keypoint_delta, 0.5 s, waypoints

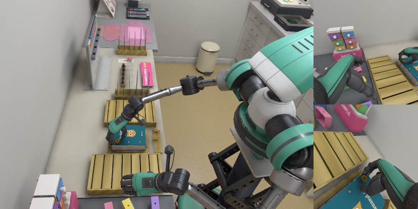R -113 963 819, 1 100 2, -86 1 -51, 32, tips 15 23 124, 23 70 125, 7 70 125, -10 40 65, -21 39 59. L 6 830 526, -10 83 55, 99 1 16, 96, tips 15 12 123, 21 -106 124, 4 -106 125, -13 -107 122, -28 -104 102. Base. Camera 1001, 6 65 75, 100 -9 0

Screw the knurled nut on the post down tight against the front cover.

R497500502465500510531499487t500508500i501499500m500491500r500500501l500500500 L500500500
